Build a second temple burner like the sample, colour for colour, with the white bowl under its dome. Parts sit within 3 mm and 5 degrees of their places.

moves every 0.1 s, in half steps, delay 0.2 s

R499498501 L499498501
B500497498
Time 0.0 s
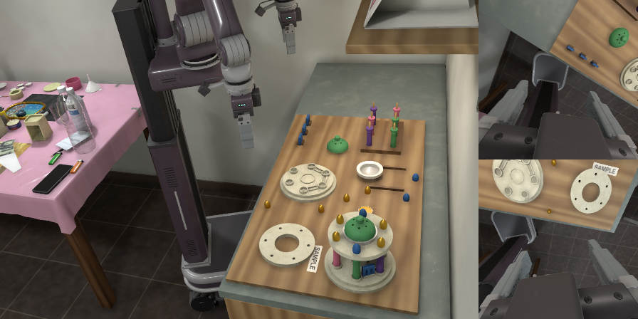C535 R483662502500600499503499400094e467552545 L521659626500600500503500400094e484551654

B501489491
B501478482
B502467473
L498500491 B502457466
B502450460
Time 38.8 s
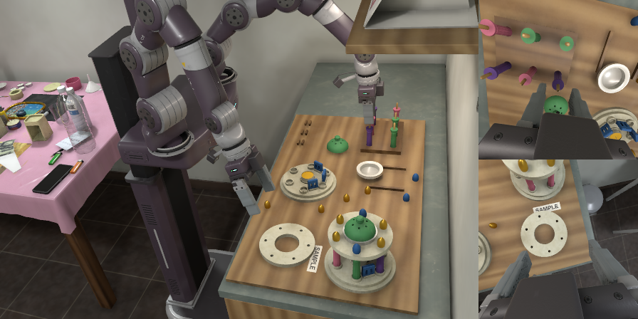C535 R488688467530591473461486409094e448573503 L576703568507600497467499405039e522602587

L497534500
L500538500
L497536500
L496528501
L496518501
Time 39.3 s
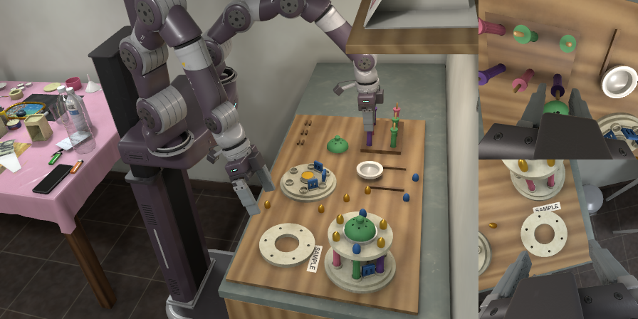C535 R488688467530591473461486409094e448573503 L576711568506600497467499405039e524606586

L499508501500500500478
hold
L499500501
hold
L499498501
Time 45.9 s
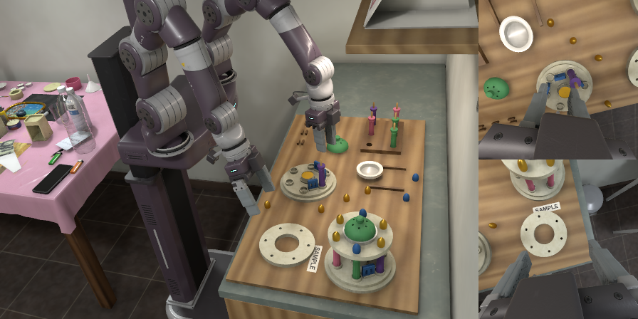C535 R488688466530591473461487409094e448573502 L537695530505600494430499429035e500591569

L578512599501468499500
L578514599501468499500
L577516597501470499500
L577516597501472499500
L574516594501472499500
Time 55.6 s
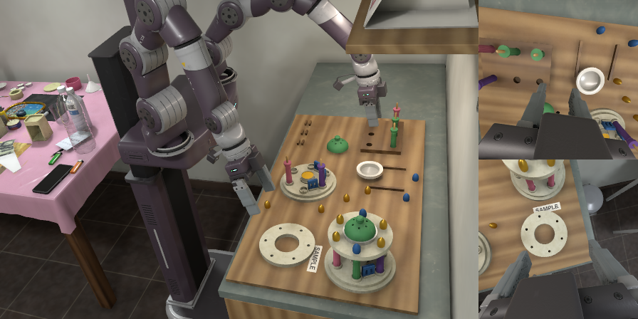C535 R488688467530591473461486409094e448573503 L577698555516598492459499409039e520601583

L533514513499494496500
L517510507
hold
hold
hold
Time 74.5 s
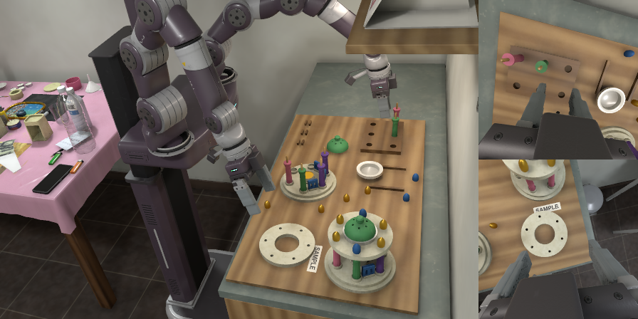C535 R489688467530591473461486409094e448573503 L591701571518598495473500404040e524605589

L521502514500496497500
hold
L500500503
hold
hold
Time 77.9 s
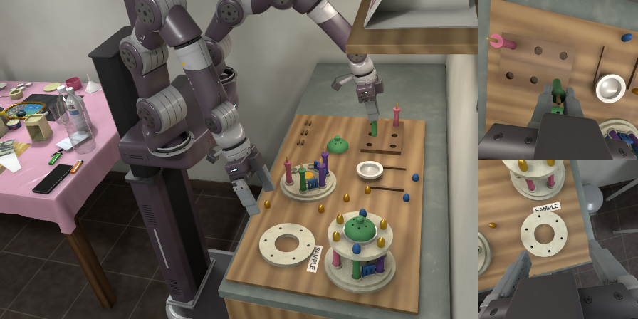C535 R488688467530591473461486409094e448573503 L577701566521598493467501406022e519600588

L384484451500524503500
L384486451500526503500
L384488451499528501500
L392492455499528501500
L403496458500526503500
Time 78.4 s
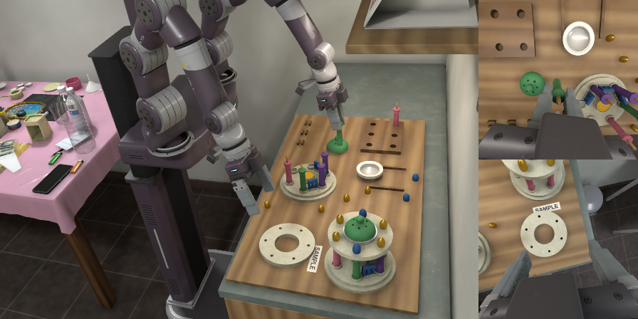C535 R488688467530591473461486409094e448573502 L550698555519598490449501414022e502588583

L422502468500522503500
L445510477499518501500
L468526488
L488538495
L497534500
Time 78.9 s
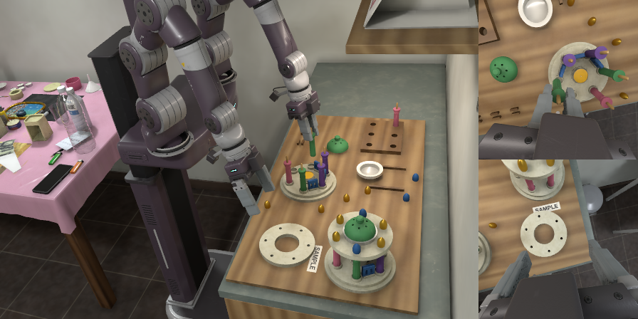C535 R488688467530591473461486409094e448573502 L526699545516598486432500427022e491584579

L499526501
hold
L497502503
hold
hold
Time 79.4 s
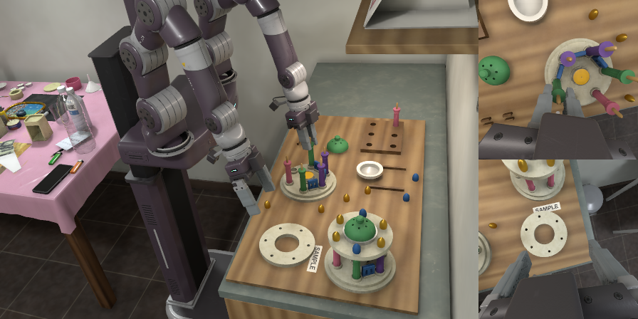C535 R488688467530591473461486409094e448573502 L526706545515598486431500427022e494589575

hold
hold
L500498503
hold
L500498503
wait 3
L499502501
L497504503
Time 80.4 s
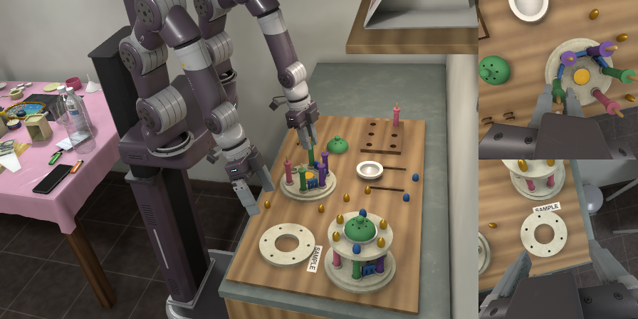C535 R488688467530591473461486409094e448573502 L526706545515598486431500427022e494589576

L497506503
L497508503
L499510501
L499510501
L499508501
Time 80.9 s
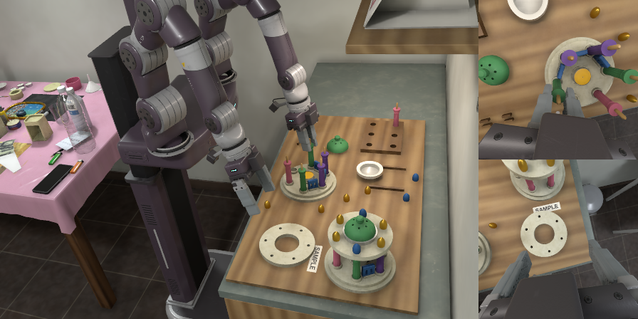C535 R488688467530591473461486409094e448573502 L526707545515598486431500427022e495590575

L499506501
L499504501
hold
L499498501
hold
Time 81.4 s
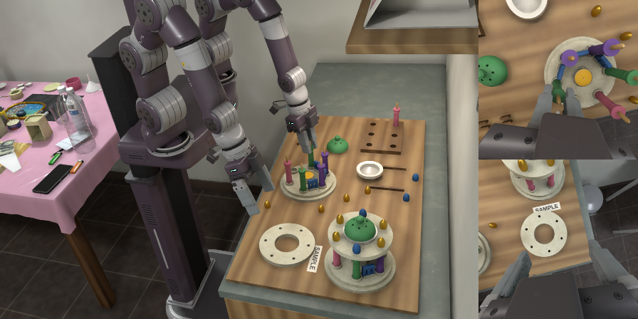C535 R488688467530591473461486409094e448573502 L526709545515598486431500427022e495591574

hold
hold
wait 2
L500498503500500500513
hold
hold
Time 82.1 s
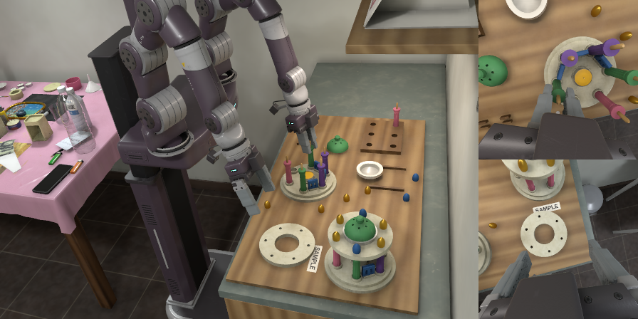C535 R488688467530591473461486409094e448573502 L526709545515598486431500427022e495591574

hold
L497490503
L497476503
L499458501
L500444503
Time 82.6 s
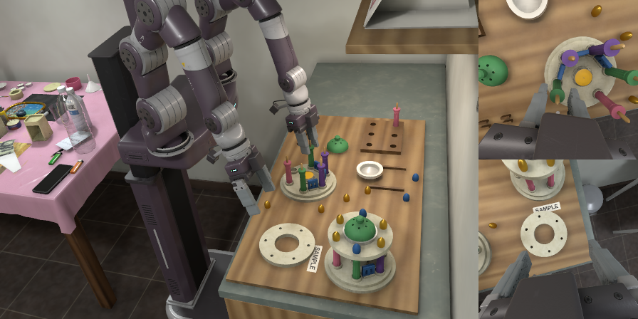C535 R488688467530591473461486409094e448573502 L526708545515598486431500427035e495591574

L518442511500494500500
L547454528500484500500
L577468546499476499500
L602484562499468499500
L617494570500466497504
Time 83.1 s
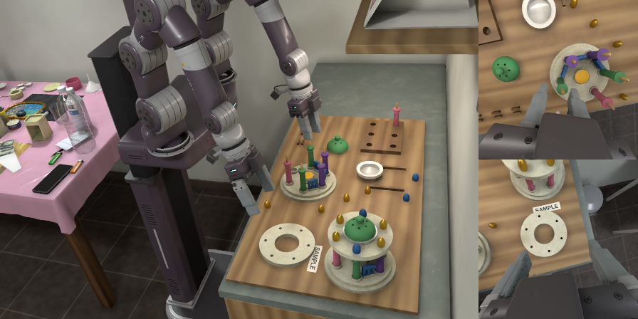C535 R488688467530591473461486409094e448573502 L530696547516598486435500424035e492583581

L619500573500466497500
L619504573500468494500
L617508573500470494500
L617510573500474494500
L617510573500476494500
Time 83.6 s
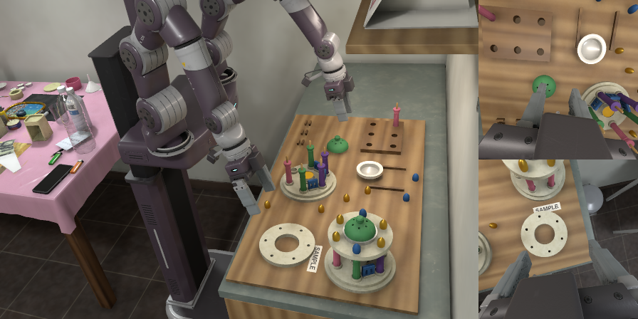C535 R489688467530591473461486409094e448573502 L559694564521597490459499409039e505587588

L615512571500476494500
L613514568500478494500
L603516563500482494500
L585518553500486494500
L562518539500490497500
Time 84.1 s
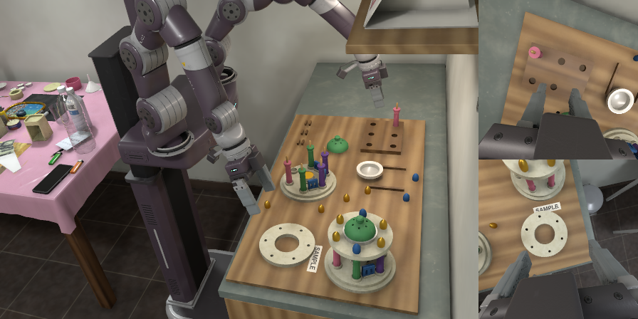C535 R489688467530591473461486409094e448573503 L590697582525597495480500402039e522600596

L537516523500494497500
L516512512
hold
hold
L499498499
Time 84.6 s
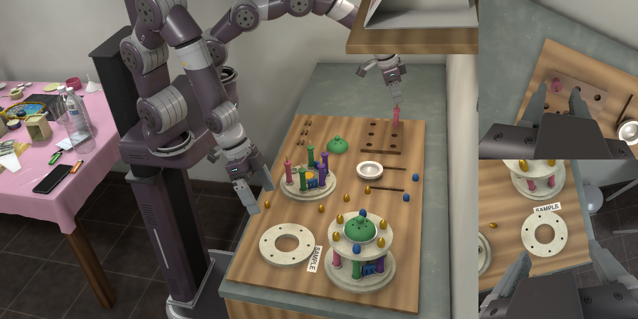C535 R489688467530591473461486409094e447573503 L605702591527596497487500401039e530611600

hold
L500504500
L497516500
L497530500
L496540498
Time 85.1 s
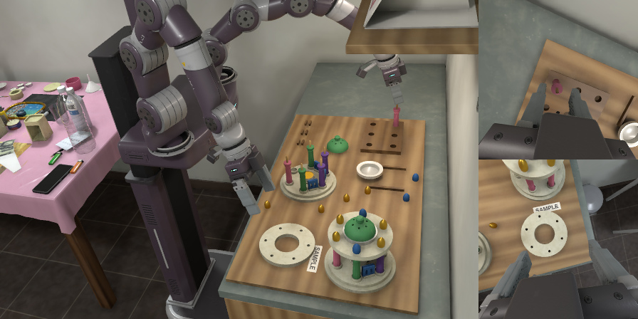C535 R488688467530591473461486409094e448573503 L605702591527596497488500401039e530612600

L497538500
L496532501
L499524501
L499514501
L497506500500500500478
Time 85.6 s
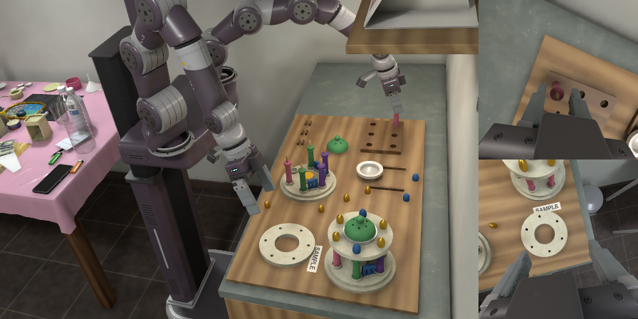C535 R489688467530591473461486409094e448573503 L605711590527596497488500401039e532618600

hold
hold
hold
L499490501
L499476501500500500495
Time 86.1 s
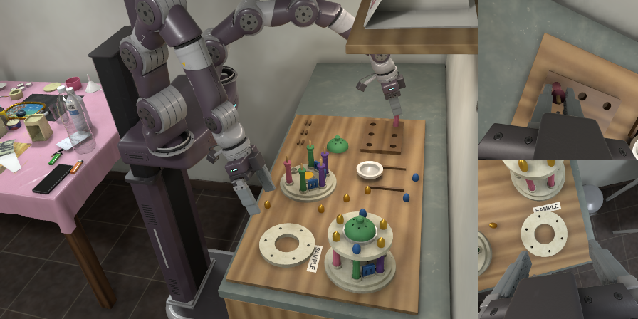C535 R488688467530591473461486409094e448573503 L605714590527596497488500401022e533619599

L489458499
L473444497
L442442493500502500500
L409450488500506500500
L382464483501508501500
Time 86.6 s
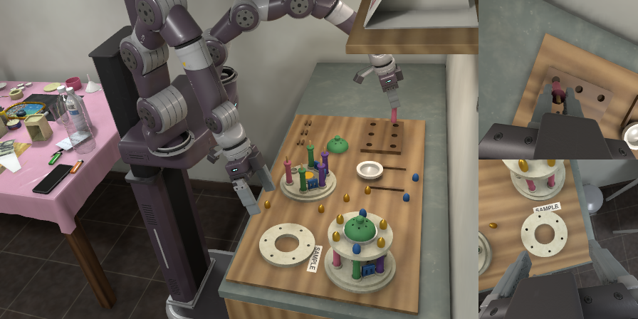C535 R489688467530591473461486409094e447573503 L601705590528596497487500401022e530612600

L372476478500510503500
L370486472500512503500
L372490465500516503500
L372494457500520503500
L375498448500524503500
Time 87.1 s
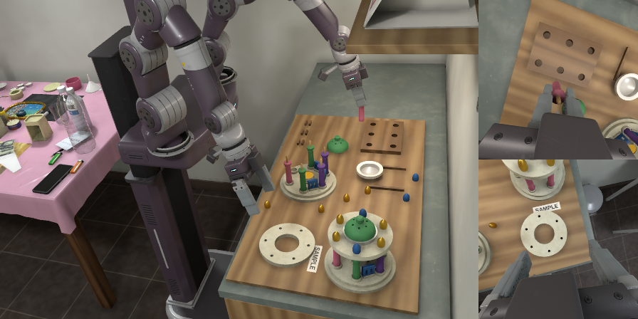C535 R488688467530591473461486409094e448573502 L570698584528596494479500402022e512592598

L379500437500528503500
L383500427500534503500
L387504419500538503500
L390506411499542501500
L397510407499544501500
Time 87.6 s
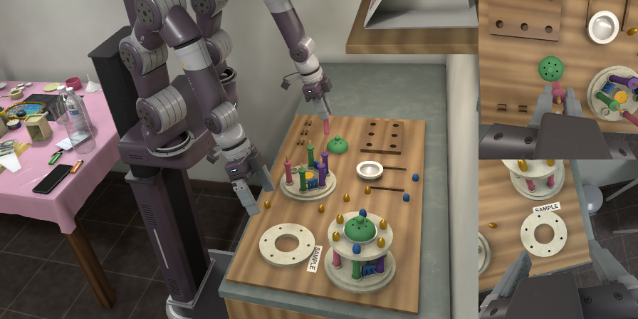C535 R488688467530591473461486409094e448573502 L540697569525596488456501410022e496583592

L403512404499544501500
L415518412500540500500
L427524425500532500500
L447526448499522501500
Re501500499 L466526471500512500500e490524480
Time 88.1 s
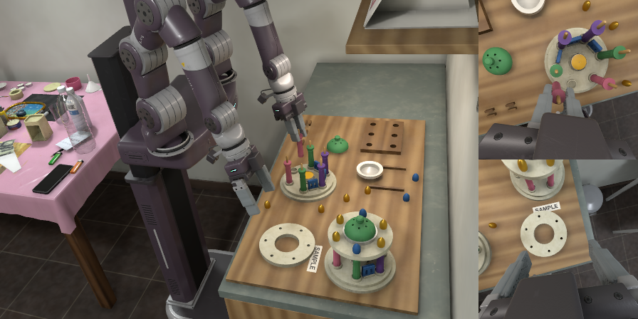C535 R488688467530591473461486409094e448573502 L518701550520596481428501430022e487583581

L484518488
hold
L497500500
L497500503500500500500e500502497
Le503500497
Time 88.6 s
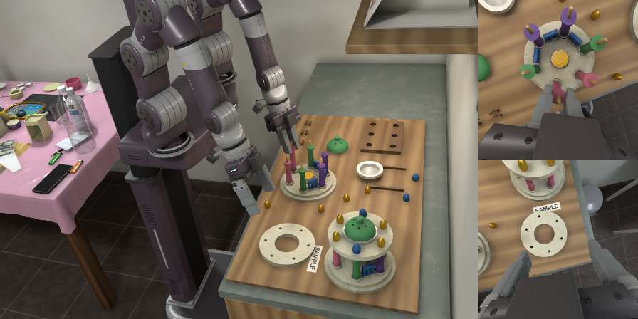C535 R488688467530591473461486409094e448573502 L512706542517596479422500438022e484588577

hold
L500500500
L501500499
L501502499
L501506501
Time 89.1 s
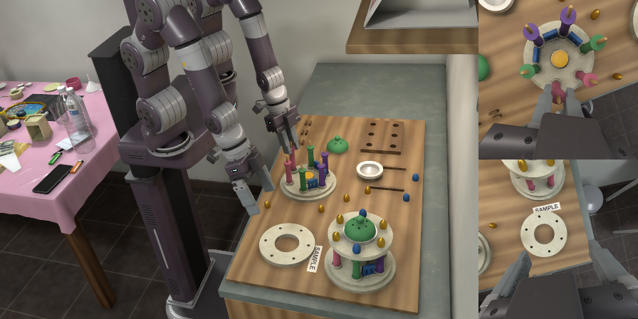C535 R488688467530591473461486409094e448573502 L511706542517596479422500438022e484588577

L500508503
L499508501
L499508501
L500508503
L500506503
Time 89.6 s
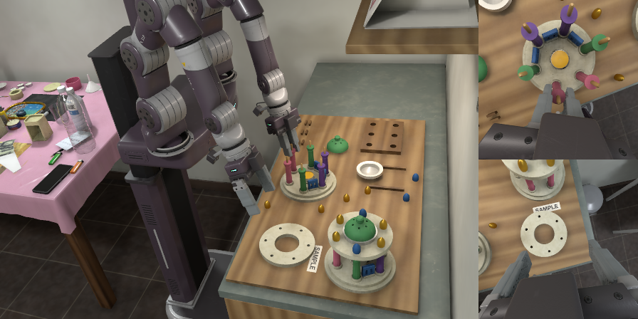C535 R488688467530591473461486409094e448573502 L512708542517596479422500438022e485589576

hold
L499500501
hold
hold
L499502501500500500514
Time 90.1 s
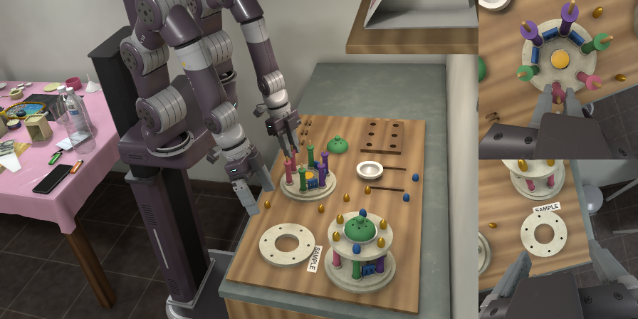C535 R488688467530591473461486409094e448573502 L512709542517596479422500438022e485591576

hold
L499500501
hold
R503506506501498501500 L500490503
R509518513503494503500e509502495 L500476503e499478501
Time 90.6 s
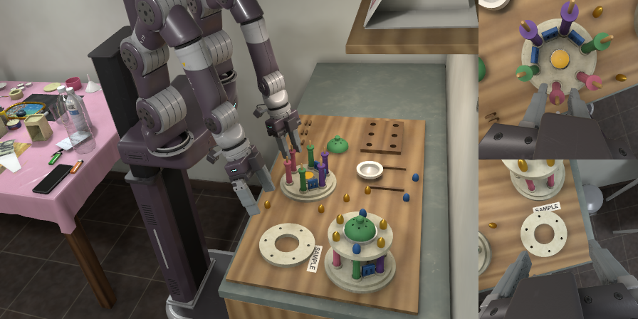C535 R488688467530591473461486409094e448573502 L512709542517596479422500438036e485591576

R520542525507488510464e512510495 L499460501e499462501
R532570538513480518500 L500448500e494454508
R541594552520474528500 L511450509500496500500
R542606556521472535500 L530460527503488503500
R537604553520474534500 L553476552507476507500
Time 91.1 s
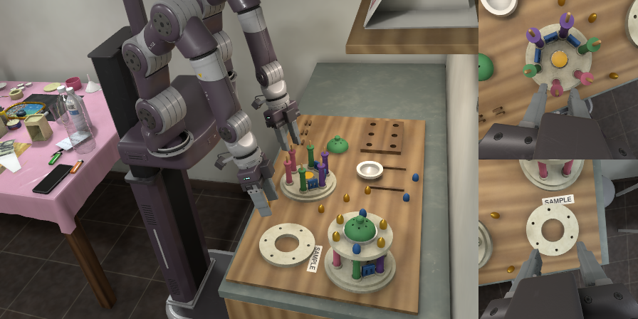C535 R493699472523596483473490404058e456579499 L512700542517596479422500438036e484584577

R526590541516480526500 L574482576509464510500
R514568528510488518500 L587488591512458513540
R503546516505494509500 L591492601513456515540
R500524506503498503500 L591494598513458515540
L589496595512460516523
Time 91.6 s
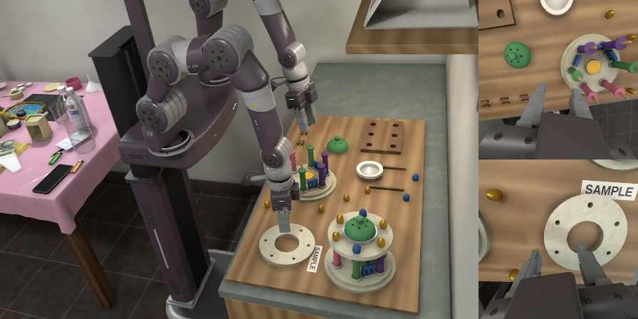C535 R501723482500600499491499400058e480598493 L529695559513599490442499419056e490580585

R499500501 L579498585511464515500
L566498573507472510500
L550498555505480506500
L532498536503486503500
L517498519
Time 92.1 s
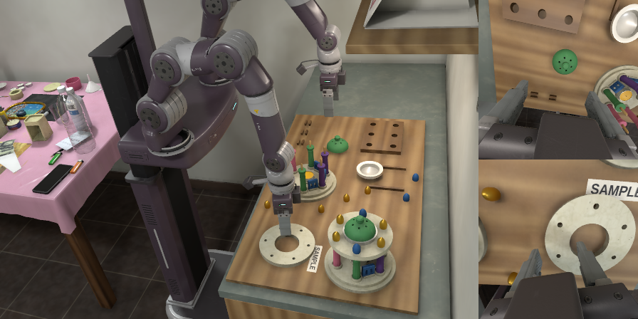C535 R501725482500600500492500400058e482601492 L549694580501600499469499405094e505585593

L507498507501498499500
hold
hold
hold
hold
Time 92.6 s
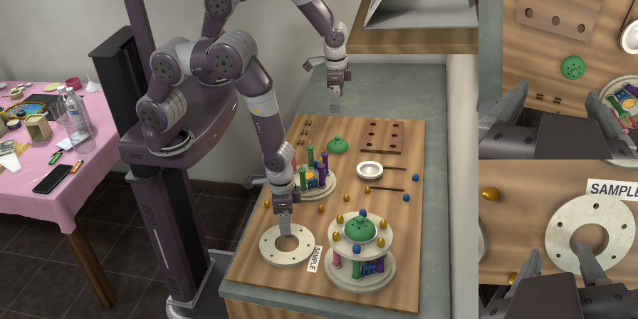C535 R501725482500600500492500400058e482601492 L553694583500600500473500404094e508587595

R500508500
R500516500
R500520500
R497520500
R497516500
R499508501500500500478
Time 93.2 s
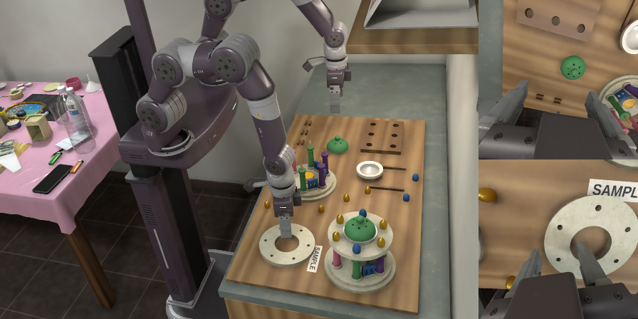C535 R501728482500600500491500400058e484604491 L553694583500600500473500404094e508586595

R499504501
hold
hold
R499498501500500500493
R499486501500500500504
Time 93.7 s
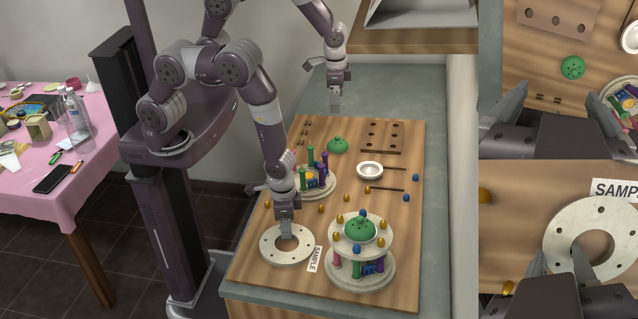C535 R501730482500600500492500400041e485606491 L553694583500600500473500404094e508586595

R497468503
R500438506
R502414514
R507398532500496500500
R513394550500492500500
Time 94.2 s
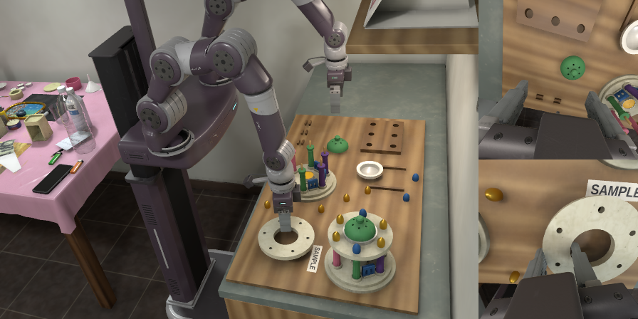C535 R501722483500600500491500400041e482600492 L553694583500600500473500404094e508586595

R519406572500484500500
R522424590500478500500
R526448606501474501500
R530464613501470501500
R529478619500468500500
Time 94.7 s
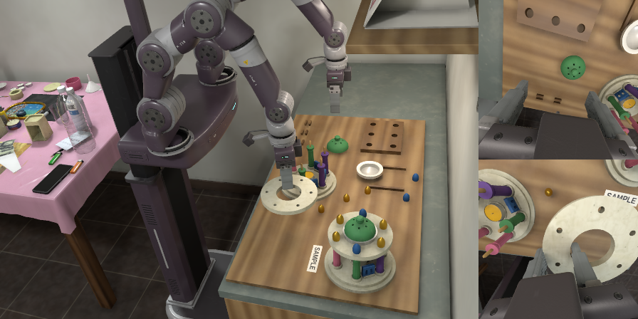C535 R506699500500600499504499400041e471583507 L553694583500600500473500404094e508587595

R529486616501470499500
R528494615501472499500
R526498606503474500500
R521502589501478499500
R515506567501484499500
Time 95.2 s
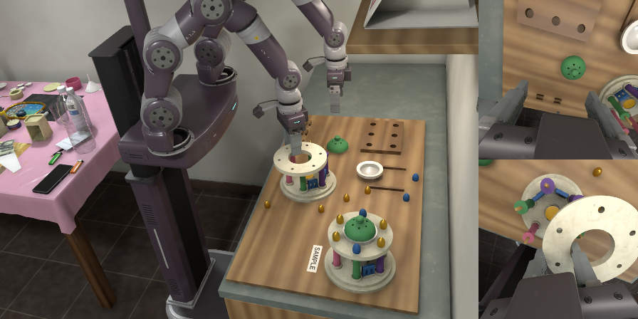C535 R513695528500600499528499404041e472581524 L553694583500600500473500404094e508587595

R509510540501490499500
R503512519
R500508506
hold
hold
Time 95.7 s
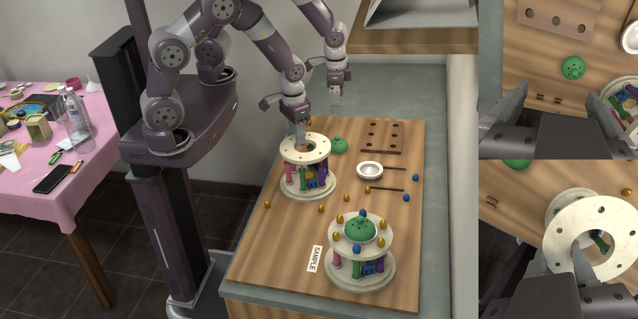C535 R517698543500600500540500408041e476585532 L553694583500600500473500404094e508587595

hold
R497500500
R499504499
R499506499499498499500
R499508499
R497508500
R497508500
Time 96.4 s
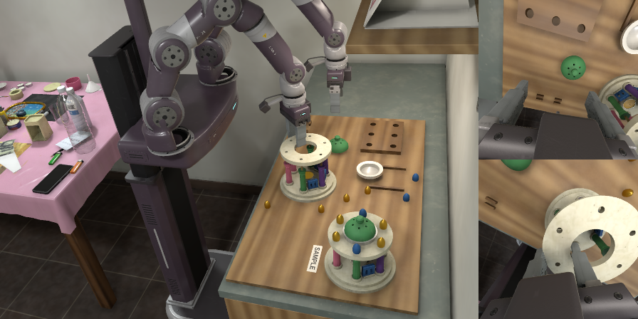C535 R517699543500600500540500408041e477586532 L553694583500600500473500404094e508587595

R497508500
R497508500
R497508497
R497506497
R497506500
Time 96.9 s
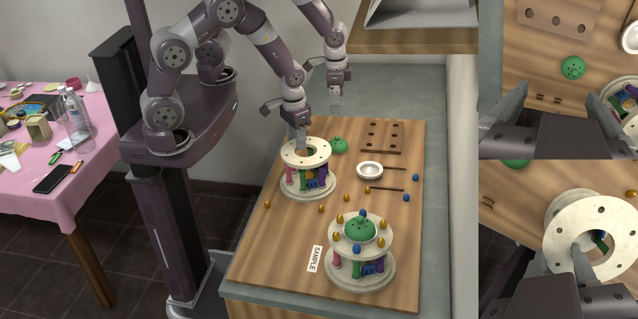C535 R517701543500600500540500409041e478588533 L553694583500600500473500404094e508587595

R497508500
R497508500
R497508500
R497506500
hold
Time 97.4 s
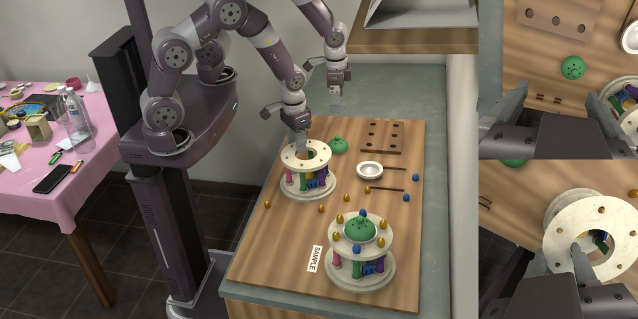C535 R517704543500600500540500409041e480589533 L553694583500600500473500404094e508587595

hold
R497498500
hold
L497498500
hold
R499498499500500500515
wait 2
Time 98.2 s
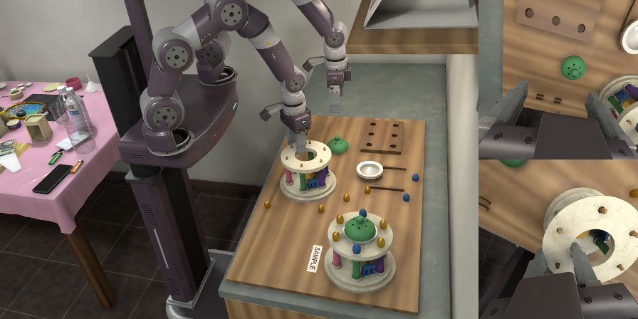C535 R517705543500600500540500409041e480590533 L553694583500600500473500404094e508587595

hold
R497494500
R497482500
R503464494500498500500
R519444483500496500500
R543440470500496500500
